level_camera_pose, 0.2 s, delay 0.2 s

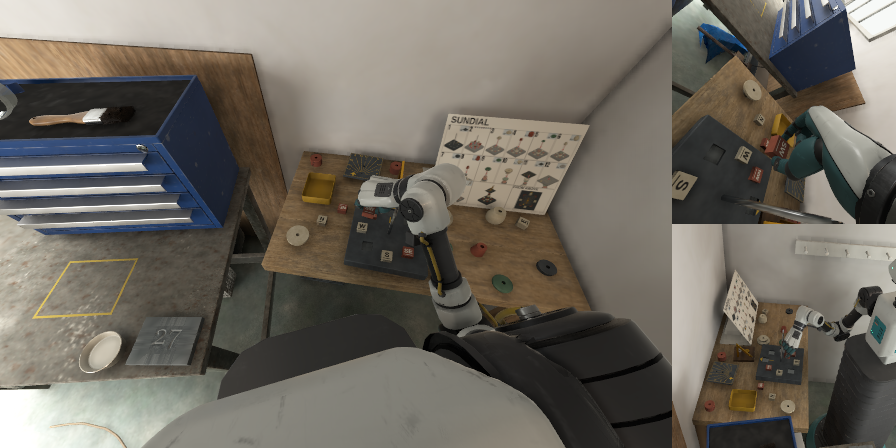R 90 491 387, 2 93 38, -96 -9 26, 15, tips 15 26 124, 15 67 125, 7 45 63, -10 42 56, -22 42 51. Base. Camera 679, 0 82 57, 100 0 0
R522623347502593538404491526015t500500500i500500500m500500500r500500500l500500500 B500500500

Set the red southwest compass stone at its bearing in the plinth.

R524647339498593538403490521001t502519494i503480494l501499500
